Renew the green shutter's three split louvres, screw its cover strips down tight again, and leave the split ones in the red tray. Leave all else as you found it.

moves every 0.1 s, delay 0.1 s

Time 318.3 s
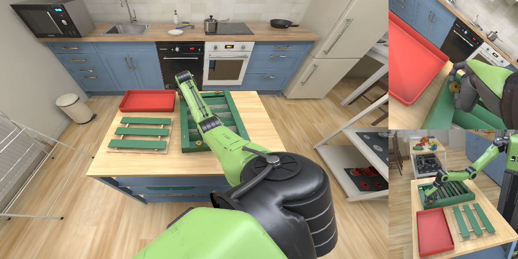C552 R483629418500600500491500600008t504531606i531563608m507544571r490541564e517596329 E465552

Rt509496500i492506500
Rt512496500i488505500
Rt510498500i490502500
Rt506501499i495498499
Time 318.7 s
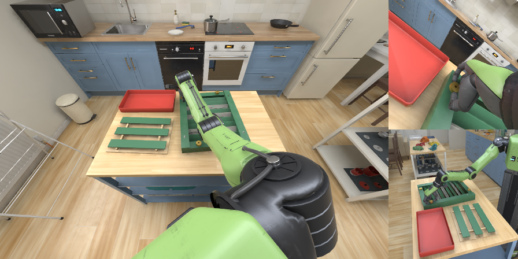C552 R483629418500600500491500600015t515527606i519569608m507544571r490541564e517595329 E465552

Rt503505499i499494499
Rt501507499i500492499
Rt499506499i501493499
Rt498505499
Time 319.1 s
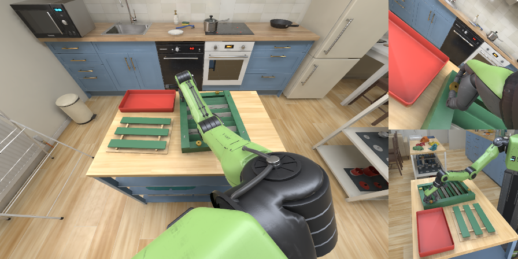C552 R483629418500600500491500600010t518530606i518565608m507544571r490541564e517595329 E465552

Rt497505498i502494498
Rt496506498i503494498
Rt496506498i504493498
Rt496507498i504493498
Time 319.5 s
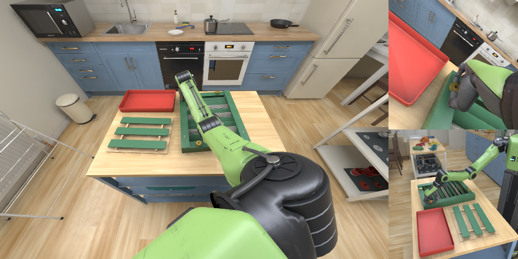C552 R483628418500600500491500600009t513530606i522564608m507544571r490541564e517595329 E465552

Rt497507498i504493497
Rt497508499i502493498
Rt498508498i501493498
Rt497501500i502499500
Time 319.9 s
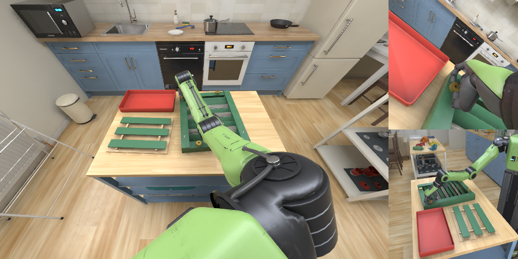C552 R483628418500600500491500600005t507533606i527561608m507544571r490541564e517596329 E465552

Rt497498500i504502500
Rt497497500i504504500
Rt500497500i500505500
Rt506497500i494505500
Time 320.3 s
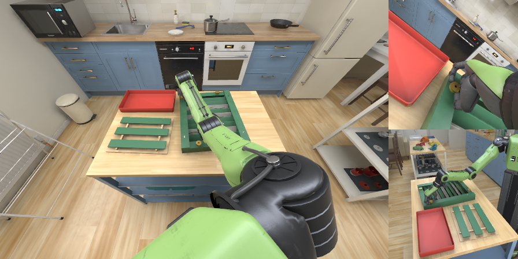C552 R483629418500600500491500600009t504530606i531564608m507544571r490541564e517595329 E465552

Rt511496500i489505500
Rt512497500i489503500
Rt508500499i493500499
Rt504503499i497495499
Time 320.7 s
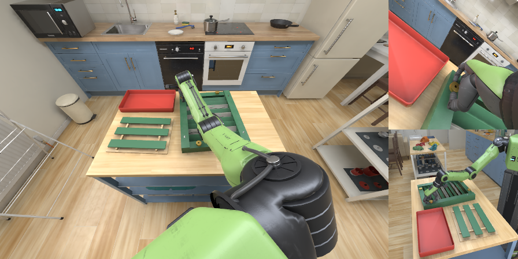C552 R483629418500600500491500600015t517527606i519569608m507544571r490541564e517595329 E465552

Rt501506499i500492499
Rt499507499i500492499
Ri501494498
Rt498505499i502494498
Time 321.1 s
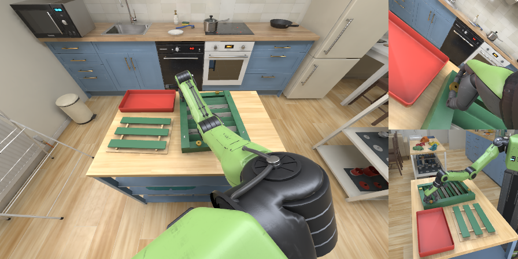C552 R483628418500600500491500600010t517530606i518565608m507544571r490541564e517595329 E465552

Rt497505498i503494498
Rt496506498i504494498
Rt496507498i504493498
Rt496507498i504493497
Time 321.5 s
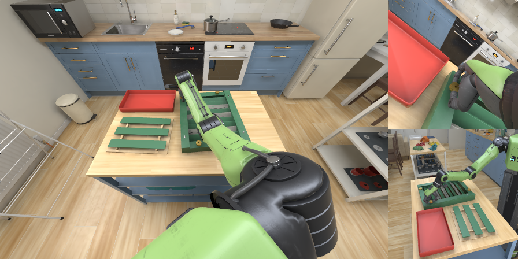C552 R483628418500600500491500600009t512531606i523564608m507544571r490541564e517595329 E465552

Rt497508498i503493497
Rt498508498i502493498
Rt497502500i503498500
Rt497499500i503501500
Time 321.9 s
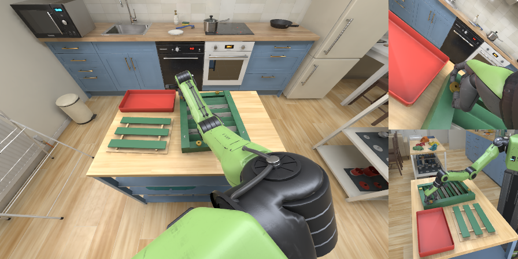C552 R483628418500600500491500600005t507533606i529561608m507544571r490541564e517596329 E465552

Rt496497500i503503500
Rt498497500i501504500
Rt504497500i497505500
Rt510497500i491505500
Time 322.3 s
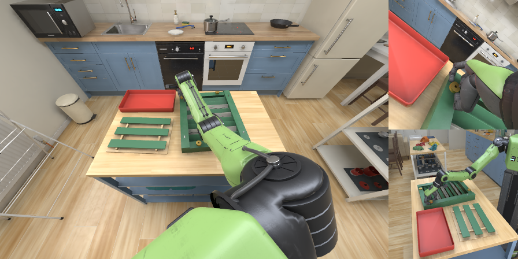C552 R483629418500600500491500600010t505530606i530565608m507544571r490541564e517595329 E465552

Rt513497500i489504500
Ri491501500
Rt505502499i495497499
Rt502505499i499493499
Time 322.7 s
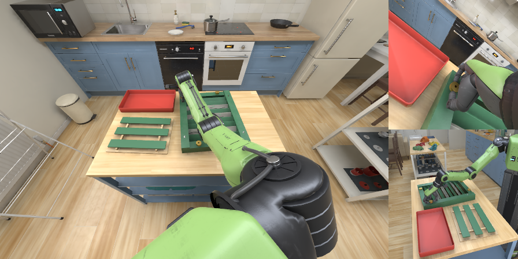C552 R483629418500600500491500600014t517527606i518568608m507544571r490541564e517595329 E465552

Rt501507498i500492498
Rt499506499i501493499
Rt498505499i502494498
Rt497505498i503494498
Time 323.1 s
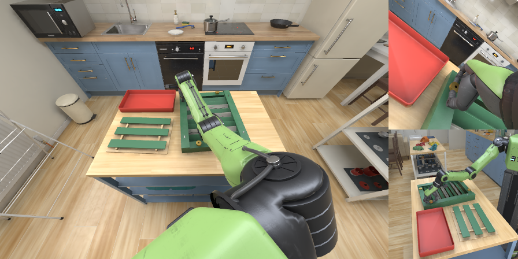C552 R483629418500600500491500600010t517530606i518565608m507544571r490541564e517595329 E465552

Rt497506498i504494498
Rt496506498i504493498
Rt496507499i504493498
Rt497508499i503493498
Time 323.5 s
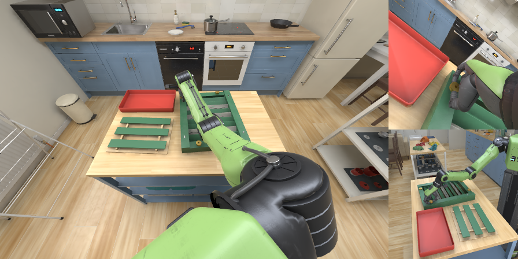C552 R483629418500600500491500600008t511531606i524563608m507544571r490541564e517595329 E465552

Rt498508498i502493498
Rt499508498
Rt497501500i502500500
Rt496498500i503503500
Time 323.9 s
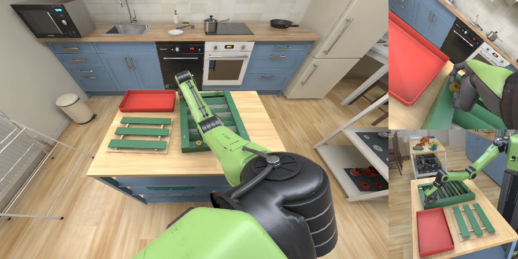C552 R483628418500600500491500600004t506533606i529560608m507544571r490541564e517596329 E465552

Rt497497500i503504500
Rt501496499i499505499
Rt507496500i493505500
Rt512496500i489505500
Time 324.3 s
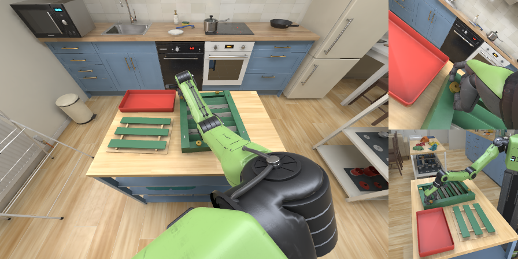C552 R483629418500600500491500600012t506529606i528566608m507544571r490541564e517595329 E465552

Rt512497500i490503500
Rt507500499i494499499
Rt503504499i498494499
Rt501507499i500491499
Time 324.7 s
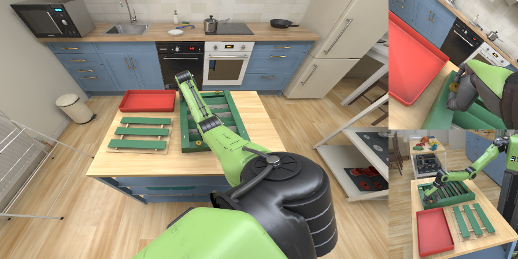C552 R483629418500600500491500600013t518528605i518567607m507544571r490541564e517595329 E465552

Rt499507499
Ri501494498
Rt498505499i502494498
Rt497505498i503494498
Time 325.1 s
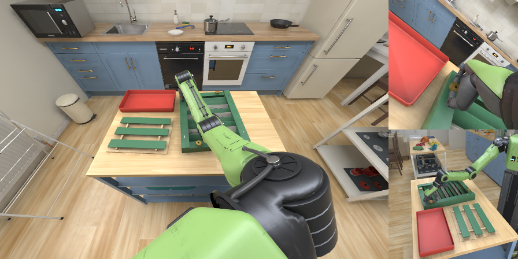C552 R483628418500600500491500600010t517530606i519565608m507544571r490541564e517595329 E465552

Rt496506498i504493498
Rt495507498i504493498
Rt496507498i504493497
Rt497508499i503493498
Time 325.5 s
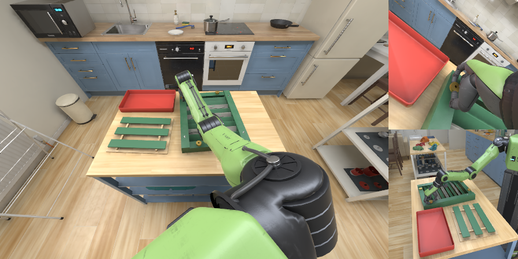C552 R483628418500600500491500600007t510531606i525562608m507544571r490541564e517596329 E465552

Rt498508498i501493498
Rt497502500i502499500
Rt497499500i503502500
Rt496497500i503504500
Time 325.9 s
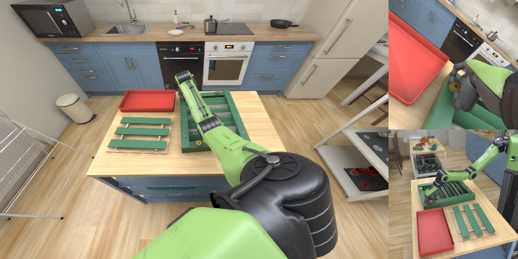C552 R483628418500600500491500600005t505533606i529561608m507544571r490541564e517596329 E465552

Rt500497500i501504500
Rt505496500i495505500
Rt511496500i490505500
Rt512497500i488504500
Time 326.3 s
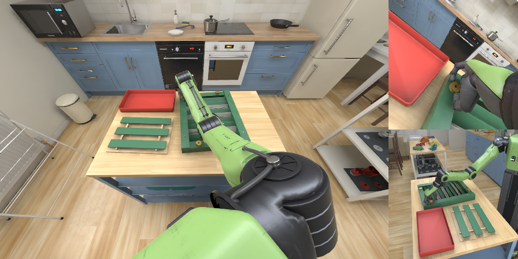C552 R483629418500600500491500600013t509528606i526567608m507544571r490541564e517595329 E465552

Rt509499499i492500499
Rt504503499i496496499
Rt501506499i500492499
Rt501507499i501492499
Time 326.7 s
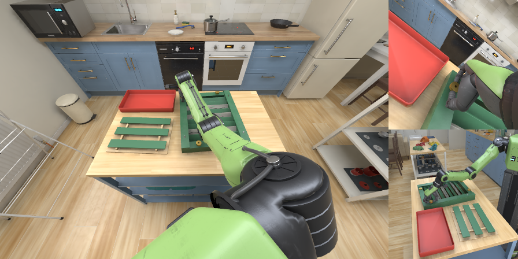C552 R483629418500600500491500600011t518529606i518566608m507544571r490541564e517595329 E465552

Rt499505499
Rt498505499i502494498
Rt497505498i503494498
Rt496506498i504494498
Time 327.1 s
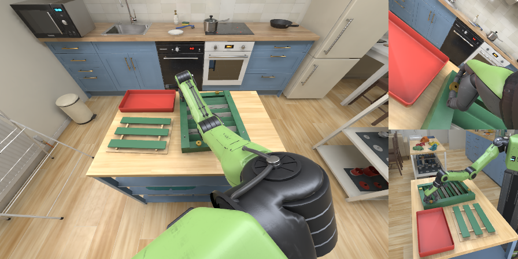C552 R483628418500600500491500600010t516530606i519565608m507544571r490541564e517595329 E465552

Rt496506498i504493498
Rt496507498i504493497
Rt497508498i503493497
Rt498508499i502493498
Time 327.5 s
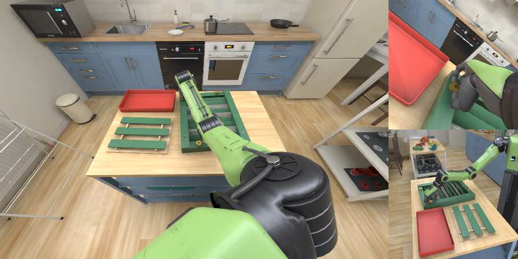C552 R483629418500600500491500600007t509532606i526562608m507544571r490541564e517596329 E465552

hold
Rt500504499i500497499
Rt498500499i502501499
Rt496497500i503504500
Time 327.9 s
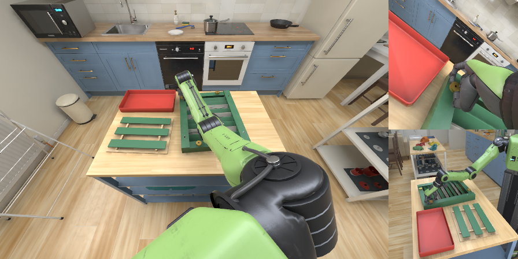C552 R483628418500600500491500600005t506533606i529561608m507544571r490541564e517596329 E465552

Rt498497500i502504500
Rt504496500i497505500
Rt510496500i491505500
Rt512497500i488504500
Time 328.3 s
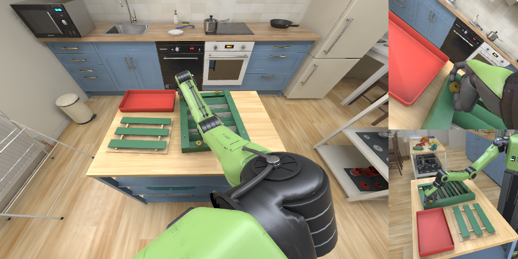C552 R483629418500600500491500600012t509528606i527567608m507544571r490541564e517595329 E465552

Rt499500500i501500500
Rt500499500i499500500m500500502r500500501
Rt503497500i496501500m500499503r500500502
hold
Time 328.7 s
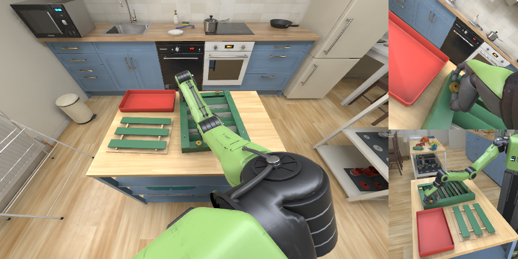C552 R483629418500600500491500600015t513526606i522568608m507544573r490541565e517595329 E465552

Rt504505500i496495500
Rt502505500i499495500
Ri500495500
Rt500498500i500499499
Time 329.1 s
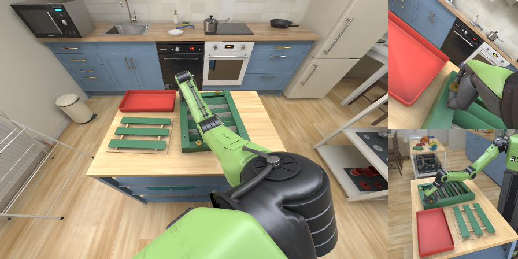C552 R483629418500600500491500600012t517528606i517565608m507543574r490541566e517595329 E465552

Rt500500499i500497498m500500499r500500499
Rt500502499i501496498m500500497r500500497
Ri501495498
Rt501503499m500500497r500500497
Rm500500497r500500497
Rt500503499m500500497
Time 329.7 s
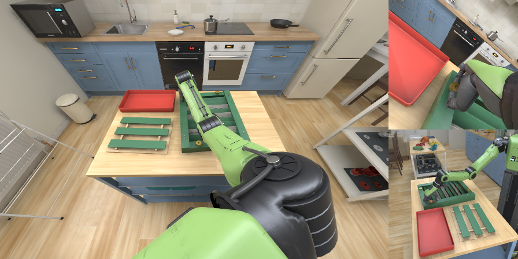C552 R483629418500600500491500600010t518529606i518564608m507543570r490541562e517595329 E465552

Rm500500497r500500497
Rm500500497
Rm500500497r500501498
hold
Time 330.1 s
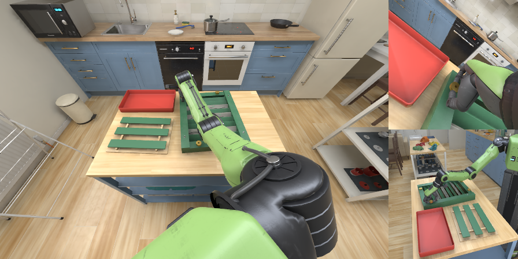C552 R483629418500600500491500600010t517529606i518565608m507544566r490541559e517595329 E465552

hold
Rm500501499r500501499
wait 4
Ri500498499m500500501r500500501
Rt500498500i500504500m500500502r500500502
Rt500497500i500505500m500500503r500499503
Rt501497500m500500503
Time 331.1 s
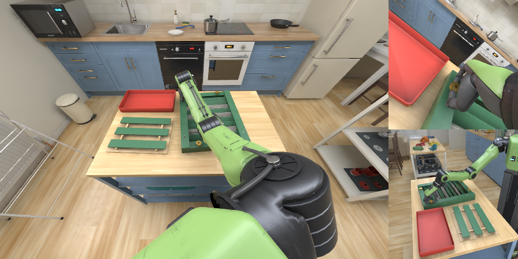C552 R483629418500600500491500600014t517528606i518568608m507544566r490542560e517595329 E465552

Ri499502500r500500502
Rt502500500m500500502r500500502
Ri500499500m500500502
Rt501503500i501497500
Rt500505499i501493499r500500501
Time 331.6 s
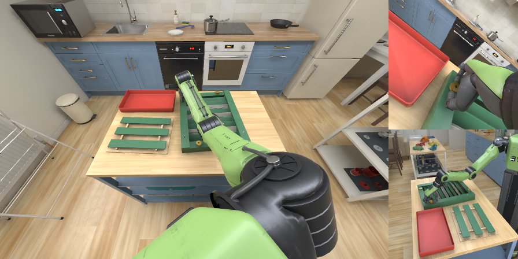C552 R483629418500600500491500600015t519527606i517568608m507544570r490542562e517595329 E465552

Rt500507499i501491499m500500501
Rt498506499
Ri501494498r500500501
Rt497505498i502495498
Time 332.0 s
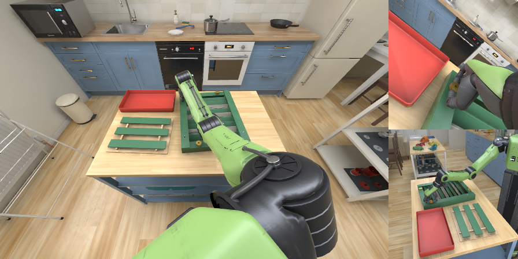C552 R483628418500600500491500600010t518530606i518565608m507544570r490542563e517595329 E465552

Rt496505498i504494498
Rt495506498i505494498m500500501
Rt494507498i504493497
Rt495507498i504493497
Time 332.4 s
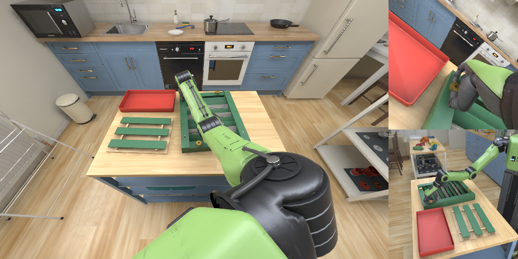C552 R483629418500600500491500600008t513531606i523563608m507544571r490542564e517596329 E465552

Rt496508498i503493498
Rt498508498
Rt496502500i502499500
Rt496498500i503502500
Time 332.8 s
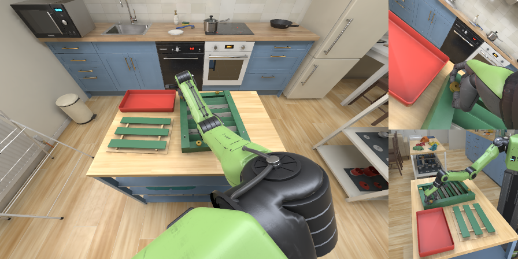C552 R483629418500600500491500600004t506533606i529561608m507544571r490542564e517596329 E465552

Rt496497500i503504500
Rt501497500i500505500
Rt508496500i494506500
Rt513496500i488505500
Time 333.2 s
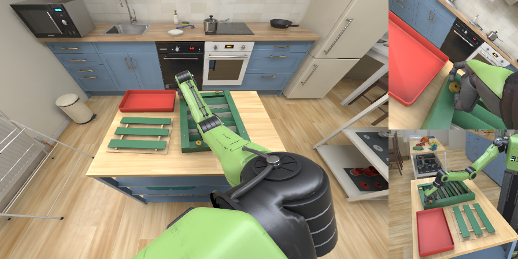C552 R483629418500600500491500600011t506530606i529566608m507544571r490542564e517595329 E465552

Rt513497500i488503500
Rt508500499i493499499
Rt504503499i498495499
Rt501506499i501492499
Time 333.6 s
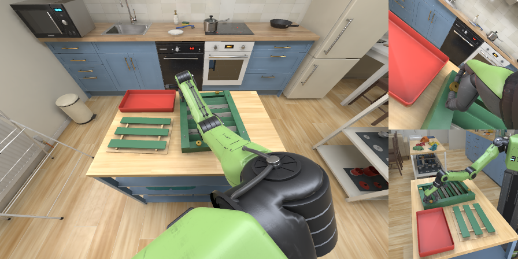C552 R483629418500600500491500600013t519528606i518567607m507544571r490542564e517595329 E465552

Rt499507499i501492499
Rt498505499
Rt497505498
Rt497505498i503494498
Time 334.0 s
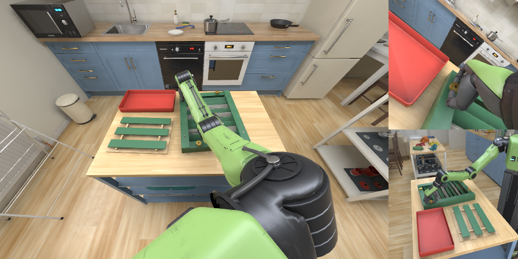C552 R483628418500600500491500600010t518530606i518565608m507544571r490542564e517595329 E465552

Rt495506498i504494497
Rt495506499i505494498
Rt495507499i504493498
Rt496508498i504493498
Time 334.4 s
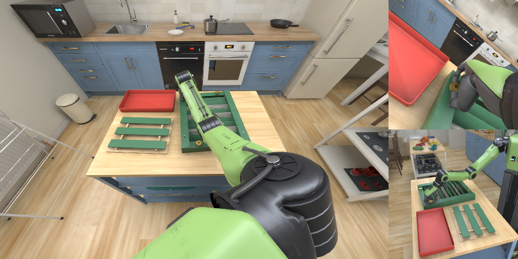C552 R483628418500600500491500600008t511531606i524563608m507544571r490542564e517596329 E465552

Rt497508498i502493498
Rt496502500i503498500
Rt496500500i503501500
Rt496497500i503503500
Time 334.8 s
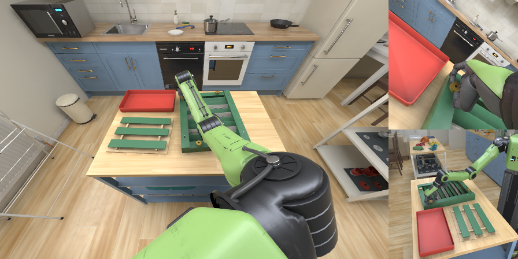C552 R483629418500600500491500600005t505533606i529561608m507544571r490542564e517596329 E465552

Rt499497500i501504500
Rt505496500i496506500
Rt511496500i490506500
Rt514497500i488504500
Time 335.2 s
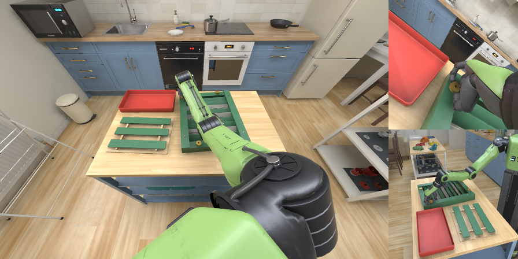C552 R483629418500600500491500600013t509528606i526568608m507544571r490542564e517595329 E465552

Ri491501500
Rt505502499i496497499
Rt502505499i500493499
Rt501507498i501492498
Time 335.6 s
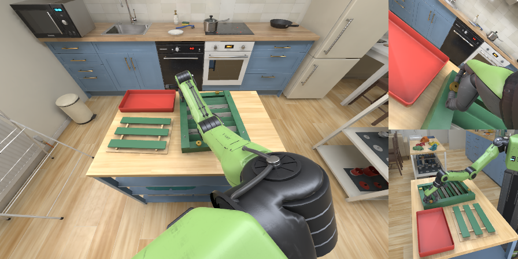C552 R483629418500600500491500600012t519529606i518566607m507544571r490542564e517595329 E465552

Rt499506499i501493499
Rt498505499
Rt496505498i502494498
Rt496505498i504494498
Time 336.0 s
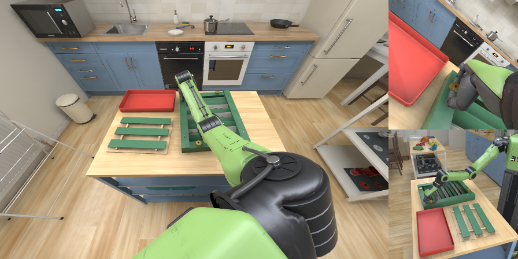C552 R483628418500600500491500600010t517530606i518565608m507544571r490542564e517595329 E465552

Rt495506498i505494498
Rt495507498i505493498
Rt496508498
Rt496508499i502493498
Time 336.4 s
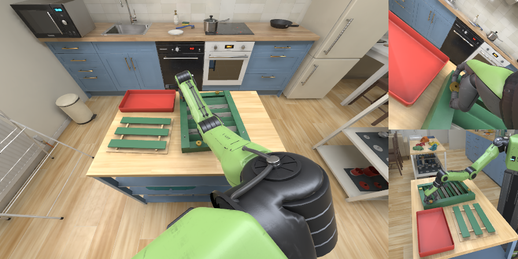C552 R483629418500600500491500600007t510531606i525562608m507544571r490542564e517596329 E465552

Rt498508498
Rt496501500i503499500
Rt496498500i504503500
Rt497497500
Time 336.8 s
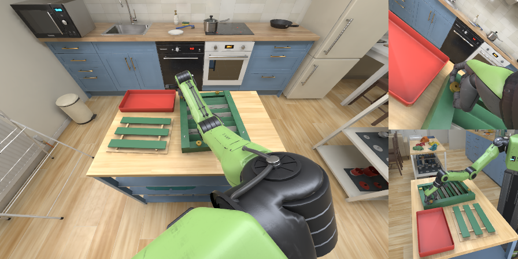C552 R483629418500600500491500600006t504533606i529561608m507544571r490542564e517596329 E465552

Rt502496500i499505500
Rt509496500i493506500
Rt514496500i488505500
Rt513497500i489503500
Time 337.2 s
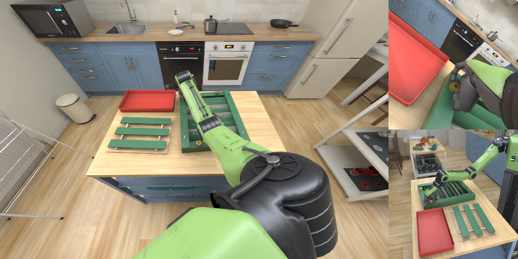C552 R483629418500600500491500600014t512528607i524568608m507544571r490542564e517595329 E465552

Rt507501499i493499499
Rt502504499i498494499
Rt500507498i501492498
Rt499506499i501492499
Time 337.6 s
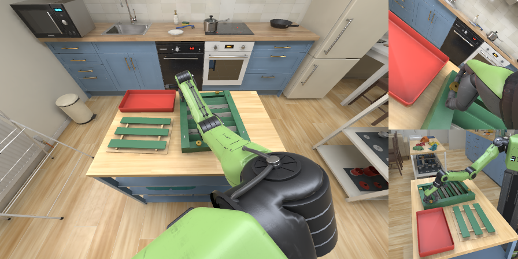C552 R483629418500600500491500600011t519529606i518565607m507544571r490542564e517595329 E465552

Rt498505499
Ri502495498
Rt496505498i503494498
Rt495506498i504494498
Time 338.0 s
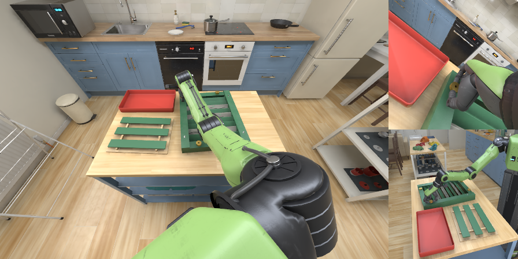C552 R483628418500600500491500600010t516530606i519564608m507544571r490542564e517595329 E465552

Rt495507498i505493498
Rt495508498i504493498
Rt496508498i503493498
Rt498508498i502493498
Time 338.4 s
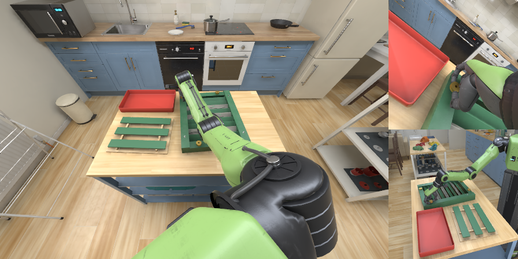C552 R483628418500600500491500600006t509532606i526562608m507544571r490542564e517596329 E465552

Rt497502500i503499500
Rt496499500i503502500
Rt496497500i503504500
Rt500497500i501504500
